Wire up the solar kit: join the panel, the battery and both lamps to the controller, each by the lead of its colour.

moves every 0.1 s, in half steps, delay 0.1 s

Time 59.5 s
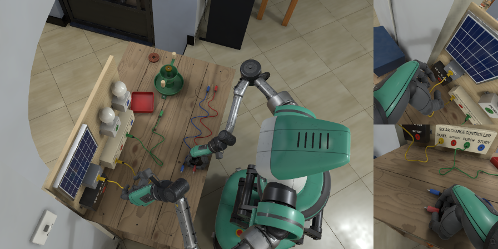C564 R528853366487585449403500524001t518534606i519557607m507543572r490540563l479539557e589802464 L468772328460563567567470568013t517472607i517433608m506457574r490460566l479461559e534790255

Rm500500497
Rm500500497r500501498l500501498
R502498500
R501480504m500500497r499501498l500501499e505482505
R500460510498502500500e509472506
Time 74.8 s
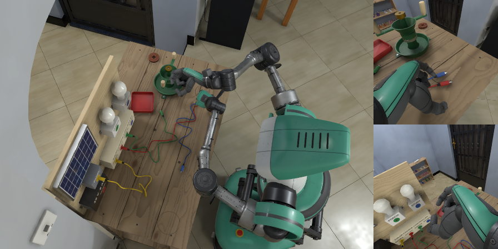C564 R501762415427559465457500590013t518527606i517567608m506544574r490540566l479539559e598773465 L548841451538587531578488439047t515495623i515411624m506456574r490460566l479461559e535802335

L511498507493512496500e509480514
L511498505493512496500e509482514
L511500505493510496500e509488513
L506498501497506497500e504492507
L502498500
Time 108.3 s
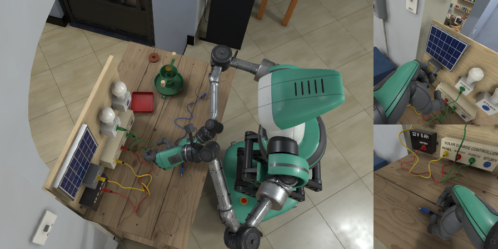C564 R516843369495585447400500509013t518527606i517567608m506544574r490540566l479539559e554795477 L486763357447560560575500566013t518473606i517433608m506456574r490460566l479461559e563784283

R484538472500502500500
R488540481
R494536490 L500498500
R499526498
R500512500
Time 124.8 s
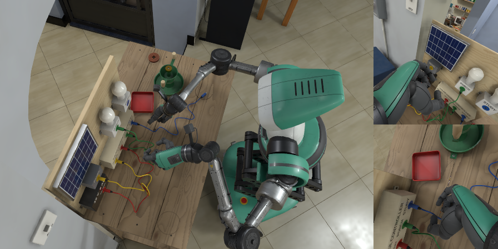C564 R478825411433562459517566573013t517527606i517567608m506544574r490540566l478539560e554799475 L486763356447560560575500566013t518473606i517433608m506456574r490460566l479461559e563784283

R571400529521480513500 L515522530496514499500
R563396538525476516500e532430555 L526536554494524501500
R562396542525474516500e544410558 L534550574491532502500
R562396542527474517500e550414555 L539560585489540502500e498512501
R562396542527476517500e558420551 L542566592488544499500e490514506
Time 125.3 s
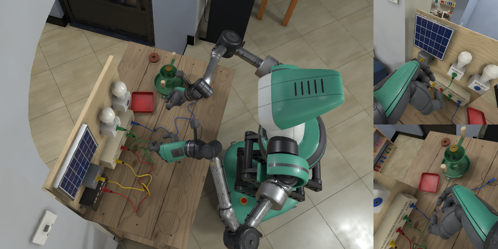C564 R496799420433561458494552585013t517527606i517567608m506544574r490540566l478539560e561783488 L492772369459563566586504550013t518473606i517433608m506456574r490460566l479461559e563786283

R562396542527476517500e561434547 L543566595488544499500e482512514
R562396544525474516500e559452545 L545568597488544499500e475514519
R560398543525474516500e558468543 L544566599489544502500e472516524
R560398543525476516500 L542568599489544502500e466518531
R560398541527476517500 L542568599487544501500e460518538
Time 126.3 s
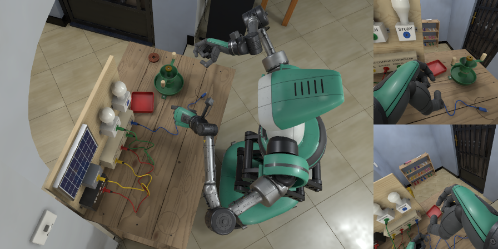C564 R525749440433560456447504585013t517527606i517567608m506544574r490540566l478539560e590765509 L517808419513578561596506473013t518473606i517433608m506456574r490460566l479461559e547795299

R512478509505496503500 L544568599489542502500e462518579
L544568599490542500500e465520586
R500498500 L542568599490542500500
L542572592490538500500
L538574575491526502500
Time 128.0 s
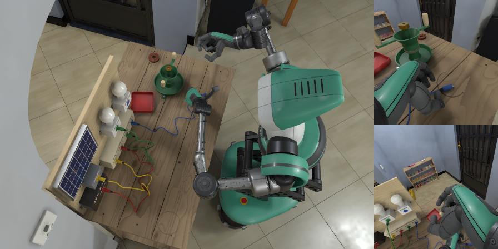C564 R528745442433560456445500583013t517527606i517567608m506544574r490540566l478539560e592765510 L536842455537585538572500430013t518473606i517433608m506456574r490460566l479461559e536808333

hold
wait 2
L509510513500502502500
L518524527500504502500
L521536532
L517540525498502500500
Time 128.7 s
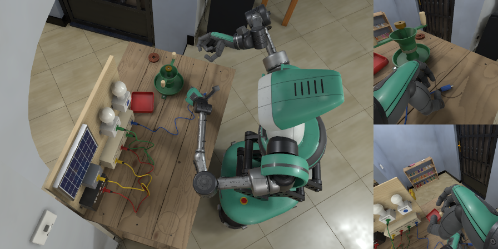C564 R528745442433560456445500583013t517527606i517567608m506544574r490540566l478539560e592765510 L537844457537585538571500429013t518473606i517433608m506456574r490460566l479461559e536809336

L509538513500502500500
L503532505
L500520500
hold
hold
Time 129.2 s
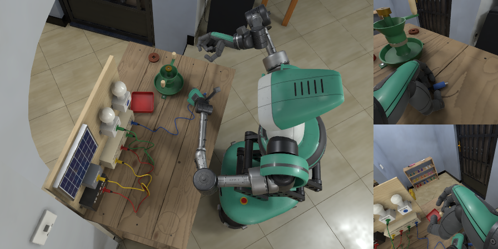C564 R528745442433560456445500583013t517527606i517567608m506544574r490540566l478539560e592765510 L539853461538585537570500428013t518473606i517433608m506456574r490460566l479461559e537814339

Lt499498500i500503500
Lt500495500i501505500
hold
Li501505500
Li500505500
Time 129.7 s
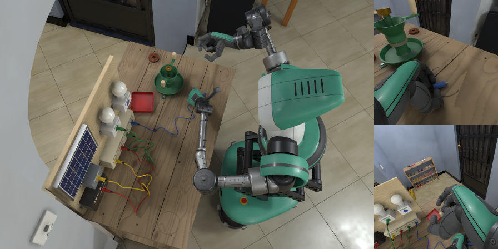C564 R528745442433560456445500583013t517527606i517567608m506544574r490540566l478539560e592765510 L539853461538585537570500428008t518469606i518437607m506456574r490460566l479461559e537814339

Lt499499500
Lt499498500i500505500
Lt499497500
Lt500499500i500501500
Lt500496498i501504498m500500499r500499498l500499499
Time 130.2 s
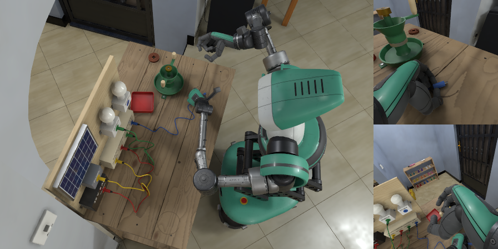C564 R528745442433560456445500583013t517527606i517567608m506544574r490540566l478539560e592765510 L539853461538585537570501428003t518467606i518443608m506456574r490460566l479461559e537814339

Lt500493497i501507496m500500497r500500497l500500497
Lt500492497i501508496
Lm500500497r500500497l501500497
Lm500500497r500500497
Lm500500497r500500497l501499498
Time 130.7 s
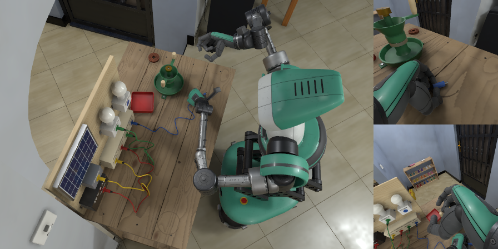C564 R528745442433560456445500583013t517527606i517567608m506544574r490540566l478539560e592765510 L539853461538585537570500428001t518466606i519444607m507456571r491460563l479461556e537814339

Lm500500497r500500497l500500498
hold
L500498500m500500497r499500497l500500498
L497480497
L492458492500498500500t500494497i501506497m500500497r500499498l500499498e496474493
L480440481501488494500t501496498i501504498m500499498e494468480
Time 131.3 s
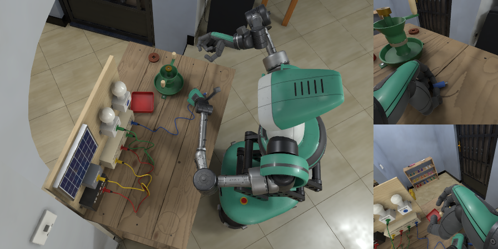C564 R528745442433560456445500583013t517527606i517567608m506544574r490540566l478539560e592765510 L539852461538585537570500428001t517466606i518443608m507456565r490460558l479460553e537813339

L470434470501476488500t501497499r500498500l500499500
L460440460502464484500m500500501
L455448456503456480500
L453456454503452478500
L453456454503450478500i500504498
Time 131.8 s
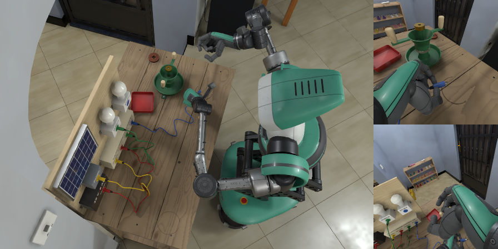C564 R528745442433560456445500583013t517527606i517567608m506544574r490540566l478539560e593764510 L531837453536580547584493447002t518466606i519443608m507456564r490458558l478459552e536807332

L453456454503450478500e503480472
L455456456503450478500t500496498e502478476
L455456456503450478500t500497498e501478480
L455456456503450478500t500496498i501504498
L455456456503450478500i501505498r499499499
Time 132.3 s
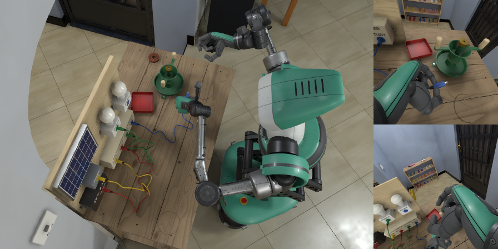C564 R528745442433560456445500583013t517527606i517567608m506544574r490540566l478539560e593764510 L518825442526572564596476488002t518466606i518443608m507456564r490458558l478459552e537803324

L455454456503450478500i501504498
L457456457503452478500i501505497m500499499
L457456457503452478500t501495498i501506497l500499499
L457456457503450478500t500497498i500504498e498470501
L457456457503450478500t501496498e499466506
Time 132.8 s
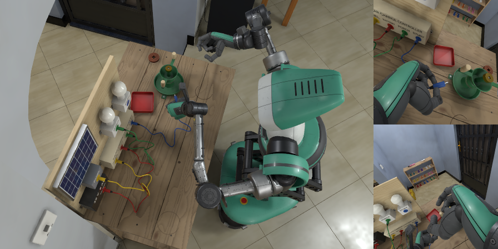C564 R528745442433560456445500583013t517527606i517567608m506544574r490540566l478539560e593764510 L506814431509567574586457529002t518466606i519443608m507455564r489457557l478459552e537798322

L456454459503450478500t501497498e498468510
L456454459503450478500m500501501l501501501e499470514
L456458459503450478500i501504498r500500501e498472518
L456454459503450478500t500497499e497468520
L456456461503450478500e499468522
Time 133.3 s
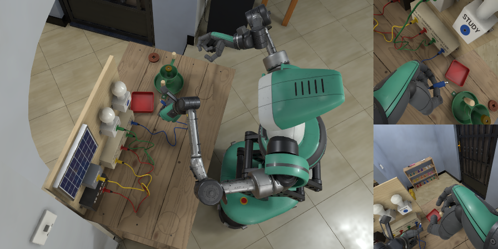C564 R528745442433560456445500583013t517527606i517567608m506544574r490540566l478539560e593764510 L493802420487565575555441560002t518466606i518443608m507456564r490457557l478459552e536790325

L454458462503452480500
L440468475502460484500
L431486489501470486500
L434500503t500496498i500505497r500500499
L449508508500494500500t500495498i501506497m500499499l500499499
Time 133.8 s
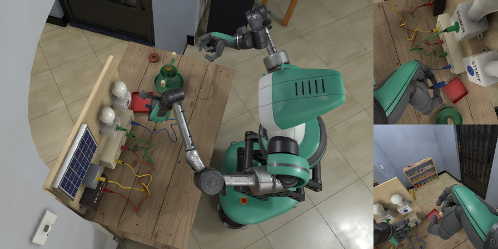C564 R528745442433560456445500583013t517527606i517567608m506544574r490540566l478539560e593764510 L478794412471567568518434573002t518466606i519443608m507456564r490458558l479459552e536783334

L472508506t500494497
Lt501493497i502507496r500499499
Lt501496498i501505497m500500499r500499499
Lt501497499i500504498
Lm500500501r500500501l500501501
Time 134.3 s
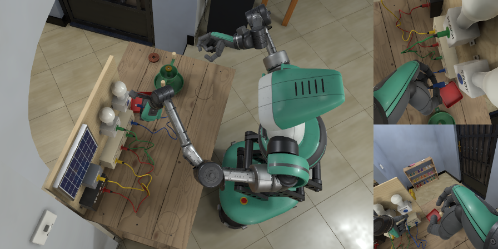C564 R528745442433560456445500583013t517527606i517567608m506544574r490540566l478539560e593764510 L471795413469567568516434573002t517466606i519443608m507455563r490457556l478458551e536782338

Lr500501501
Lm500501502
L501498502
hold
hold
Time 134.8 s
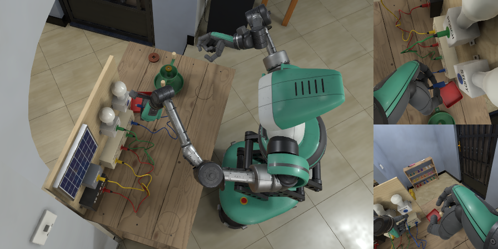C564 R528745442433560456445500583013t517527606i517567608m506544574r490540566l478539560e593764510 L471795413469567568516434573002t518466606i518443608m507456565r490458557l478459552e536782338

hold
hold
L489500502
L478500505500502502500
L472498506
L474498504
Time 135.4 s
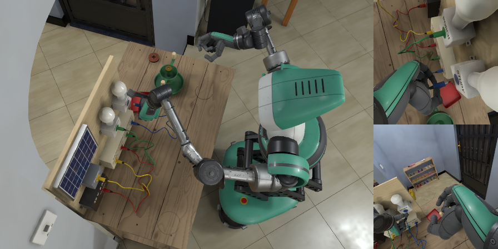C564 R528745442433560456445500583013t517527606i517567608m506544574r490540566l478539560e593764510 L468795414469567568517434573002t518466606i518443608m507456565r490458557l478459552e536782340

L480498506
L485500505502500500500
L485500503
L485500501
L491498502500500502500
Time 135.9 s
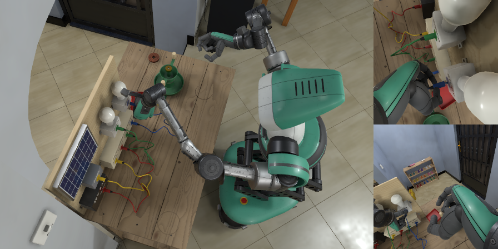C564 R528745442433560456445500583013t517527606i517567608m506544574r490540566l478539560e593764510 L463795415470566568518433572002t518466606i518443608m507456565r490458557l478459552e536780345

hold
Lt501496498i501505497m500499499
Lt501495498i501506497r500499499l501499499
Lt501494497m500499498
Lt501493497i501507496
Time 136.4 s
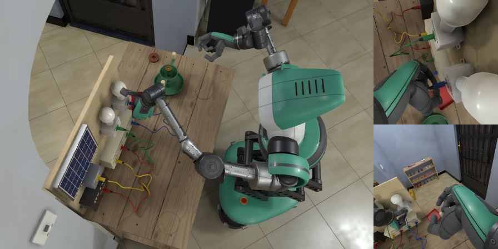C564 R528745442433560456445500583013t517527606i517567608m506544574r490540566l478539560e593764510 L463795415469566568518434573002t517466606i518443608m507455564r490457557l478459552e536780346

Lt502491496i502509495
L500500502500502500500t503483490i504516489m500501501r500501501l500501501
L499500504501504502500t504474482i506524481
L497500503t504472480i506526478r500500499
L493500504i507527478m500499499l500499499
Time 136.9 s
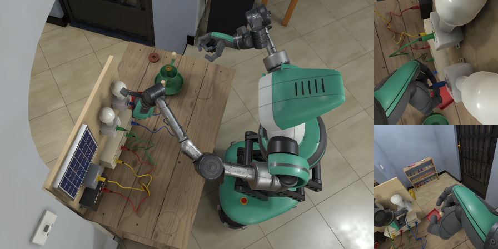C564 R528745442433560456445500583013t517527606i517567608m506544574r490540566l478539560e593764510 L463795416469566569520433572000t518465605i518443608m507456564r490458558l478459552e536780345

L490500506
L488500505i507527477
L486500505
L485500505
L484500506
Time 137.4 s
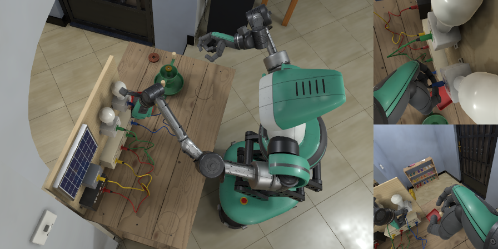C564 R528745442433560456445500583013t517527606i517567608m506544574r490540566l478539560e593764510 L461795416470565569520433572000t516463605i518442608m507455563r490457556l478458551e536780347

L486500505
L487500503
hold
L487500503
hold
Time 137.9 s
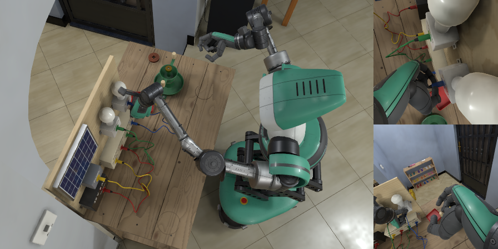C564 R528745442433560456445499583013t517527606i517567608m506544574r490540566l478539560e593764510 L461795417470566569520433572000t516463605i518441608m507455563r490457556l478458551e536780348

hold
L487500503500502502500
hold
L491500502t505478484i506526481m500500499r500499499
L496498501t505482488i505523485l500500499
L500498502t504486491i504519488m500499498r500499498l500499498
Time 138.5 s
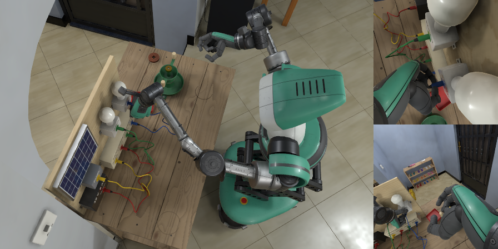C564 R528745442433560456445500583013t517527606i517567608m506544574r490540566l478539560e593764510 L460795417469566569520434572000t516463605i518441608m507455562r490457556l478458551e536780348

L504498501t503490494i503515491
L506496501t502494497i502510495
L506496501t501496498i501508496m500501500r499500500l500500501
L506496501t501497499i501507497m500501501r499500501l501501501
Li501506497
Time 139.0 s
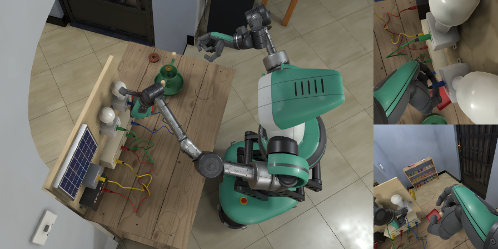C564 R527745442433560456445500583013t517527606i517567608m506544574r490540566l478539560e593764510 L461795416469566569520434572001t517464606i518442608m507454561r490456554l477457550e536780347

Lt500497498m500500502r500501501l501501501
Li501505498m500501502r500501502l501501502
Lt500498499m500501502
Lt500499499i500502499m500500501r500500501l500500501
Lt500500501i499500500m500499499r500499498l500499499
Lt500501500i500499500m500499498
Lt500502500i500499500
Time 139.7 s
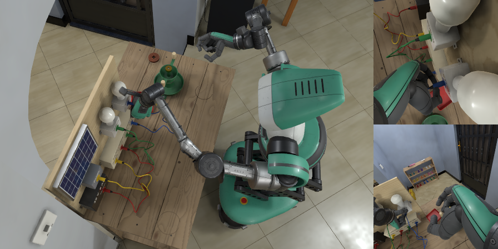C564 R527745442433560456445500583013t517527606i517567608m506544574r490540566l478539560e593764510 L461795416470565569521434572002t517465606i518441609m507455563r490457557l478458552e536780346

Lt500503499i500498499
Lt500504500i500497499
Lt500508501i499491498m500501505r500501502l501502503
Lt499512501i498487499m500501506r500502506l500501504
Lt498514503i498484501m500501506r500504506l501503504
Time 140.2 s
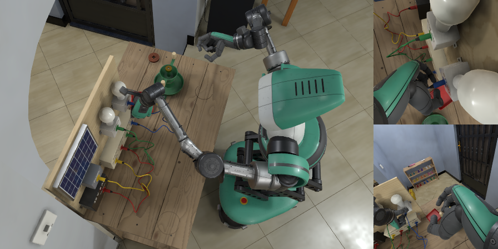C564 R528745442433560456445500583013t517527606i517567608m506544574r490540566l478539560e593764510 L462794417470565569521434572010t517471606i518436608m507455563r490457556l478458551e536780346

Lt497517510i498484510m499500506r500502506l501501505
Lt498515515i499485516m499500506r500500504l500500503
Lt500510512m500501505r500499503l500500503
Lr500500502
Lm500500501r500500502
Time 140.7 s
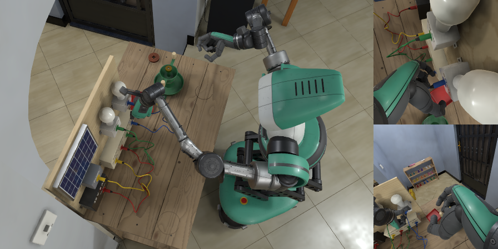C564 R528745442433560456445500583013t517527606i517567608m506544574r490540566l478539560e593764510 L462795417470565569521434572046t515494621i515410623m506456573r490459564l478460558e536780346

Lt500501501l501500501
hold
L506492491
L515480479e501492469
L531466466
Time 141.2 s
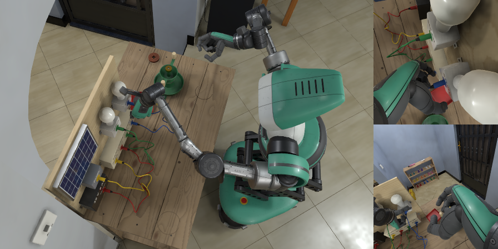C564 R527745442433560456445500583013t517527606i517567608m506544574r490540566l478539560e593764510 L462794416470566569521434572047t515495624i515410624m506456574r490459566l479461559e536780346

L549454460
L568448455497504505500
L584452448492508515500
L584466442485514527500e517500403
L573484437481520537500
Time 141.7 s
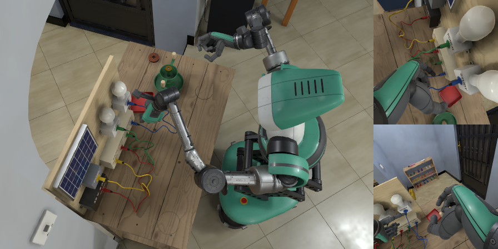C564 R528745442433560456445500583013t517527606i517567608m506544574r490540566l478539560e593764510 L476784405468566568526437573047t515495624i515410624m506456574r490459566l479461559e537779330

L561496434478524540500
L557504435476524541500
L555502435476522541500
L555502435476522541500
L554502439478522540500
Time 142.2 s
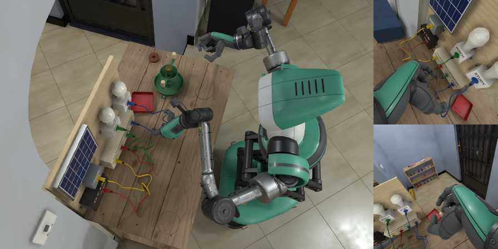C564 R527745442433560456445500583013t517527606i517567608m506544574r490540566l478539560e593764510 L492782389457564563558466574047t515495624i515410624m506456574r490459566l479461559e545782305

L551502442479520536500
L540502454483516529500
L528502468487512521500
L517500481493508513500
hold
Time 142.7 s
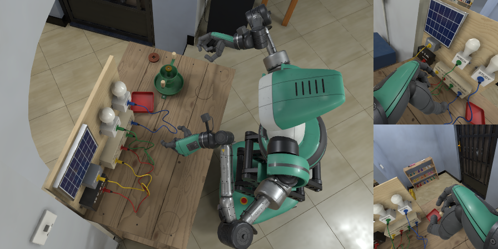C564 R528745442433560456445500583013t517527606i517567608m506544574r490540566l478539560e593764510 L503782375448560560574498567047t515495624i515410624m506456574r490459566l479461559e559787286

hold
hold
hold
L500500500
hold
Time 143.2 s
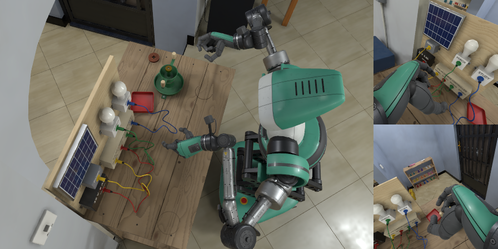C564 R528745442433560456445500583013t517527606i517567608m506544574r490540566l478539560e593764510 L503782374448560561576500565047t515495624i515410624m506456574r490459566l479461559e561787285

hold
hold
hold
hold
hold
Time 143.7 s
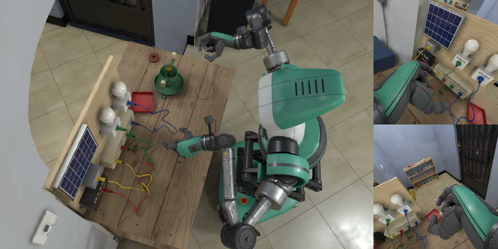C564 R528745442433560456445500583013t517527606i517567608m506544574r490540566l478539560e593764510 L503782374448560561576500566047t515495624i515410624m506456574r490459566l479461559e561787285

done
